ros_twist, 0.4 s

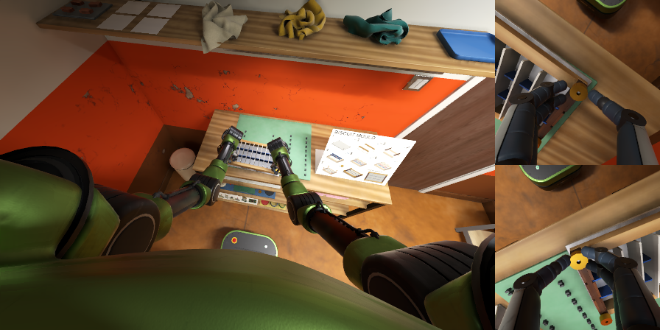R 551 -95 882, 4 9 -100, 34 94 9, 16, tips 0 -17 144, 12 14 146, -12 18 147. L 573 212 889, 6 -9 -99, -45 89 -11, 31, tips 0 25 146, 12 -24 147, -12 -24 147. Base. Camera 97 12 1789, 45 8 -89, 18 -98 0

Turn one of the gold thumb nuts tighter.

right_twist: {linear: {x: -0.001, y: 0.002, z: 0.000}, angular: {x: 0.00, y: -0.01, z: -1.16}}
right_gripper: {position: 0.001}
right_thumb: {thumb_x: 0.000, thumb_y: 0.000, thumb_z: 0.000}
right_index: {index_x: 0.000, index_y: 0.000, index_z: 0.000}
right_middle: {middle_x: 0.000, middle_y: 0.000, middle_z: 0.000}
left_twist: {linear: {x: -0.003, y: -0.002, z: -0.011}, angular: {x: -0.01, y: 0.01, z: 2.04}}
left_gripper: {position: 0.031}
left_thumb: {thumb_x: 0.000, thumb_y: 0.000, thumb_z: 0.000}
left_index: {index_x: 0.000, index_y: 0.000, index_z: 0.000}
left_middle: {middle_x: 0.000, middle_y: 0.000, middle_z: 0.000}
cmd_vel: {linear: {x: 0.000, y: 0.000}, angular: {z: 0.000}}
